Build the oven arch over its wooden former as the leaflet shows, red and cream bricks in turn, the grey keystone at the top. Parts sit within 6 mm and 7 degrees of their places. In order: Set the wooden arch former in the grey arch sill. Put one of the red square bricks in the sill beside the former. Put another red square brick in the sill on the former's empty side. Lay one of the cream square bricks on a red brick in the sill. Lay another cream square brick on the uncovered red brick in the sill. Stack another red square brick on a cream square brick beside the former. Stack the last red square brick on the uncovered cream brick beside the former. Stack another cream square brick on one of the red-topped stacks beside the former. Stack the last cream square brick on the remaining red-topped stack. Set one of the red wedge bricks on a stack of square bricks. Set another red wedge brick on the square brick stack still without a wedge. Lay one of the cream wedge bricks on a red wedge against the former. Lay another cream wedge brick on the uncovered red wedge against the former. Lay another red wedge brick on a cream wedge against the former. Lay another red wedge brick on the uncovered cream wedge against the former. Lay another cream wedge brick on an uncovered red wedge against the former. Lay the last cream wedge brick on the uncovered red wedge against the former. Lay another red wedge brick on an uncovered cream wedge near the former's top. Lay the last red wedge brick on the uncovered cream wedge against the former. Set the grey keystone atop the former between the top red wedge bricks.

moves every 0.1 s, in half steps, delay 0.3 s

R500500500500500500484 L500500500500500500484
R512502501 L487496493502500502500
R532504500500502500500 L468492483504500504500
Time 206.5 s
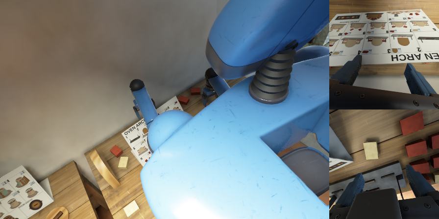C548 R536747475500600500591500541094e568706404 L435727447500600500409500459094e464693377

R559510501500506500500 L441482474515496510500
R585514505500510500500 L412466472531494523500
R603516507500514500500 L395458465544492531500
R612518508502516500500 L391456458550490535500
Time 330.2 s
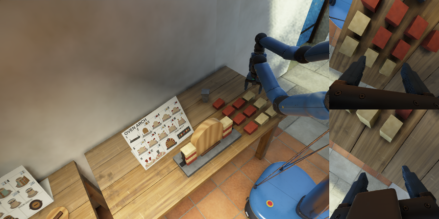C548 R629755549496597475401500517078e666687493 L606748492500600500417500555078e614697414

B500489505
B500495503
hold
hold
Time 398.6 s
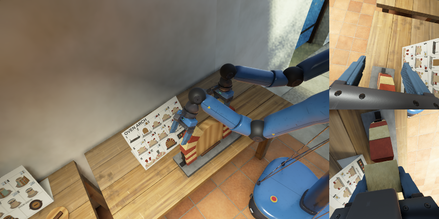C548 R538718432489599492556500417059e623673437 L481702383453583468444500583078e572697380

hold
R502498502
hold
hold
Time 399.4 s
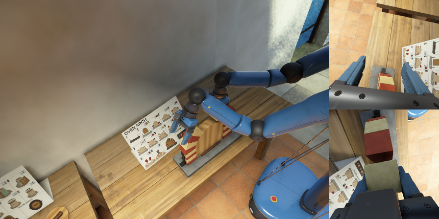C548 R536722430492599494556500417059e620668436 L481702383454583468444500583078e572697380

R509514505
R507508505
R506504503
R504504502500500500519
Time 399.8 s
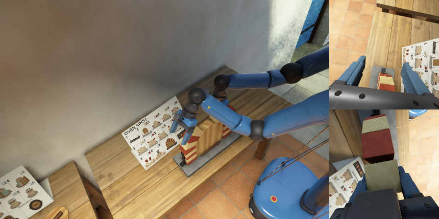C548 R536727430491599494556500417059e621670436 L481702383454583468444500583078e572697380

R502502500
hold
hold
hold
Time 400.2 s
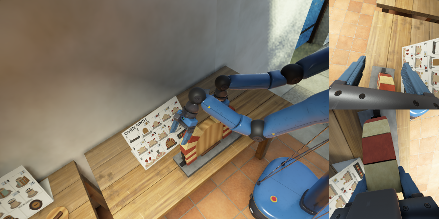C548 R537728431491599494556500417059e622672437 L481702383453583468444500583078e572697380

hold
hold
hold
hold
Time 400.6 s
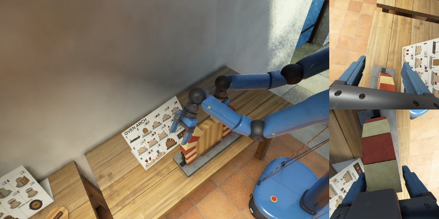C548 R537728431491599494556500417078e622672437 L481702383454583468444500583078e572697380

R502478500
R502454502
R502440502
R504440504
R513458511498500502500
R522484520496500502500
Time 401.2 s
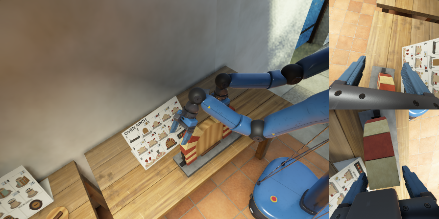C548 R537722431491599494556500417078e622671437 L481702383454583468444500583078e572697380

R538508534494500505500
R552524549493502509500
R565538559489502511500
R572544566487502513500
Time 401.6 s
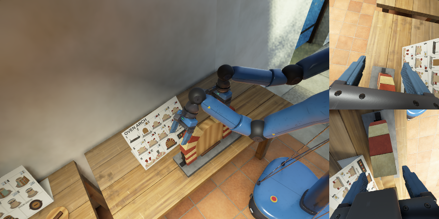C548 R540715434489599492556500417078e626678440 L481702383454583468444500583078e572697380

R574548570486504516500
R574550570486504518500
R572552568484504520500
R570552565484504522500
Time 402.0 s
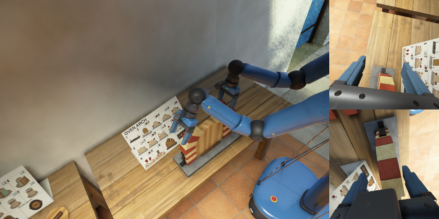C548 R554723448479596484555498416078e644697448 L481702383454583468444500583078e572697380

R567552563483506524500
R563554559483508524500
R559556556483508528500
R554558552483508530500
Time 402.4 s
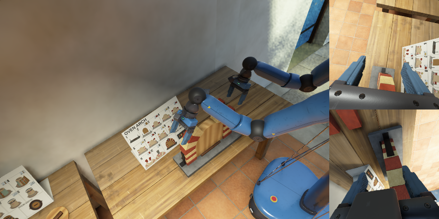C548 R570734463463589473553496415078e665709453 L481702383454583468444500583078e572697380

R550560551485512532500
R550564551487514532500
R559568556491512527500
R565566561495512523500
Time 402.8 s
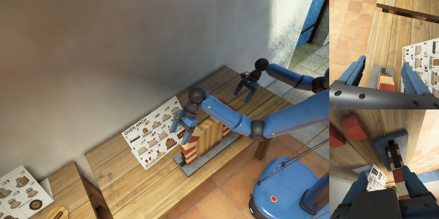C548 R582747476443575465548495412078e683715451 L481702383453583468444500583078e572697380

R563560561498510516500
R558552554501506508500
R545538541502504504500
R529522527
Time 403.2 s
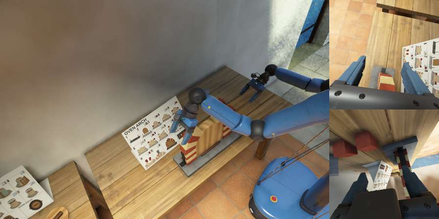C548 R595761488427559467540498408078e692717449 L481702383453583468444500583078e572697380

R513510513
hold
hold
hold
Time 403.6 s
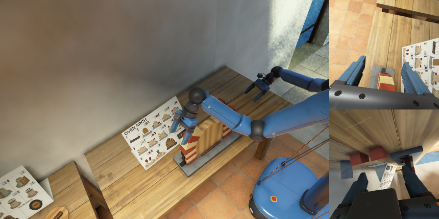C548 R604768497424557469538500407078e693717451 L481702383453583468444500583078e572697380

B501500501
B505499509
B512497524
B519495539
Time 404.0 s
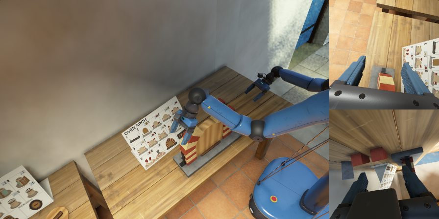C548 R604769497424557469538500407078e693717451 L481702383453583468444500583078e572697380

B524494547
B526494549
B523495544
B516496533
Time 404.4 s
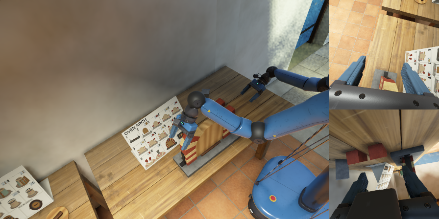C548 R592768495427557463546500411078e682717459 L479701371456583464437500578078e569697375

B508498517
hold
hold
hold
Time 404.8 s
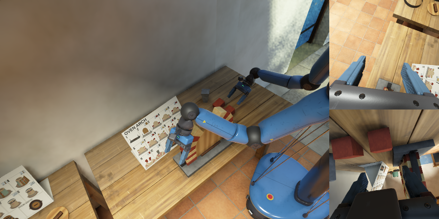C548 R573769492432557454556500417078e670717465 L475703356461583459428501570078e566697371

hold
hold
hold
hold
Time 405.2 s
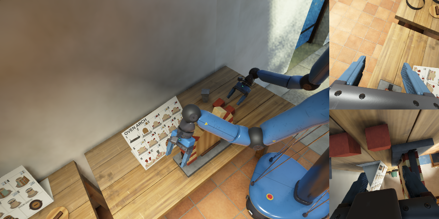C548 R574768491432557454556500417078e670717465 L477701355461583460428500570078e566697370

hold
hold
R504514498
R502532498500498500500
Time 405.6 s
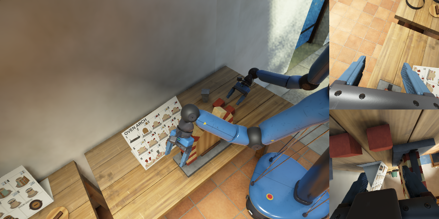C548 R573769492432557454556500417078e670717465 L476702355461583459428500570078e566697370

R500534498
R498526498
R500514498
hold
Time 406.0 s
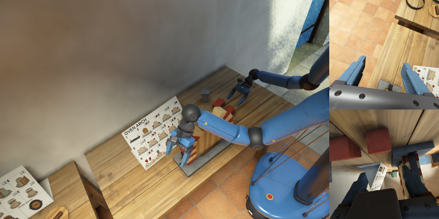C548 R574773491432557454557500418078e669717466 L477702355461583459428500570078e566697370

R502500500
hold
R498504500
R494520497
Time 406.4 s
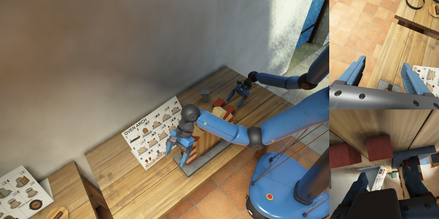C548 R574776491432557454557500418078e669716466 L477702355461583459428500570078e566697370

R489538493
R485552492
R483554492
R487550491
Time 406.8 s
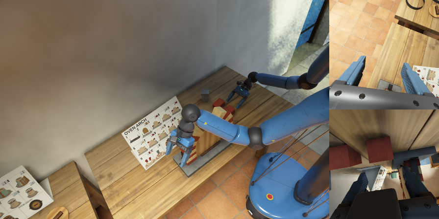C548 R573779490432557454557500418078e667716467 L477702355461583459428500570078e566697370

R491540493502502498464
R494522497
R498508498500500500500
R500502500
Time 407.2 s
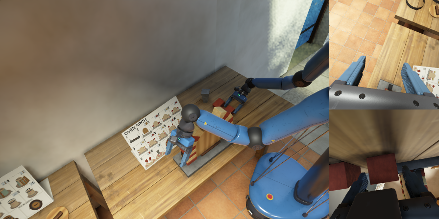C548 R570790488432557454557500418078e660714472 L477702355461583459428500570078e566697370

hold
hold
hold
hold
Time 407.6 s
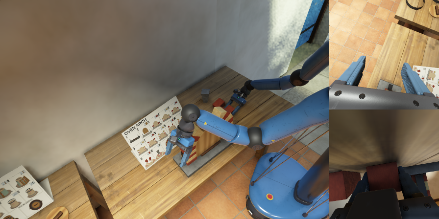C548 R569792488433558454556500417059e659713473 L477702355461583459428500570078e566697370

hold
hold
hold
R502500502
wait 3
R500476502
R500450502
R498426500
R495410494
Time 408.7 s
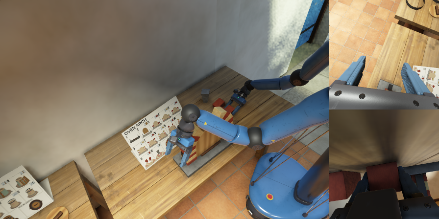C548 R569791488433558454556500417059e660714472 L476702355461583459428500570078e566697370

R480398484498498500500
R461392472498498498500
R444392464500498496500
R435398461501498494500
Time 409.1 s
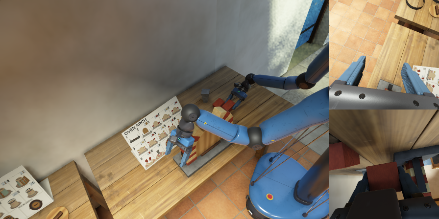C548 R567772487433558454557499418059e667716466 L477702355461583459428500570078e566697370

R431402461501498492500
R431406459503498488500
R431408457506498485500
R431408455508498485500
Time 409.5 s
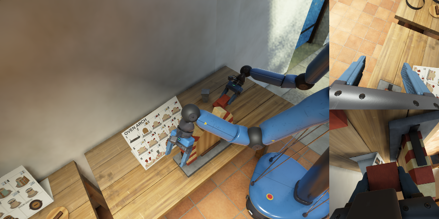C548 R554750479437562454558497418059e660715466 L476702355461583459428500570078e566697370

R433412455510500483500
R434416453512500481500
R440422450515498476500
R444426448517498474500
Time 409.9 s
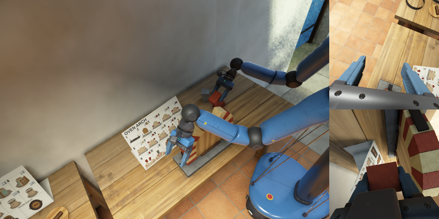C548 R539731469446573458558495418059e643709468 L477702355461583459428500570078e566697370

R452434445519500472500
R461442440523500469500
R471454435526498467500
R480464430528498465500
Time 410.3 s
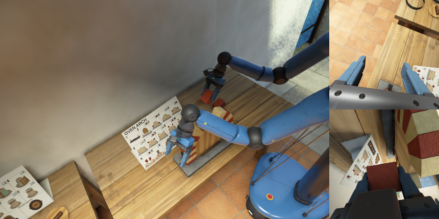C548 R526715457463587468557494418059e621695464 L476702355461583459428500570078e566697370

R495480424530500462500
R509496418532500462500
R522512423530500464500
R531522432525500469500
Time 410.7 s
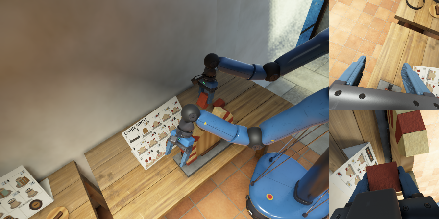C548 R522708442490599488557496418059e604676451 L476702355461583459428500570078e566697370

R529526450518500480500
R521520469511498489500
R513510488
R504500500500500498500
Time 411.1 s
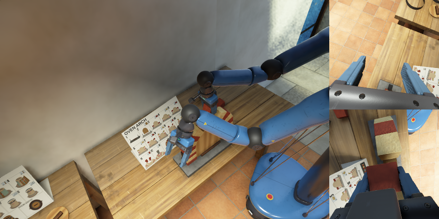C548 R527713427512599509556500417059e598662438 L476702355461583459428500570078e566697370

hold
R500496500
hold
hold
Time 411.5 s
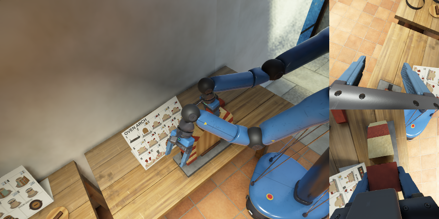C548 R529715426515598510557500418059e598660436 L477702355461583459428500570078e566697370

R502496498
R502496498
hold
hold
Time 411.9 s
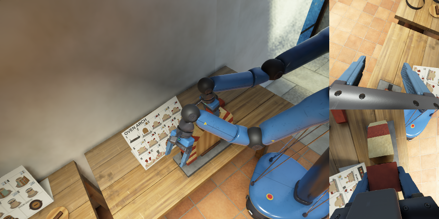C548 R529715426515598510557500418059e598660436 L476702355461583459428500570078e566697370

R500510498
R498524498
R502526500
R506518503
R511512507
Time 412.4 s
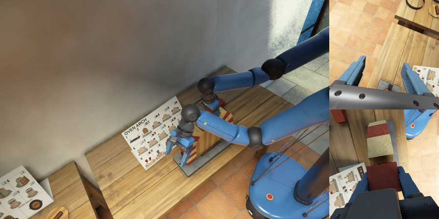C548 R529717425515598510557500418059e598660436 L477702355461583459428500570078e566697370

R511506507
R509504505
R504502504500500500519
hold
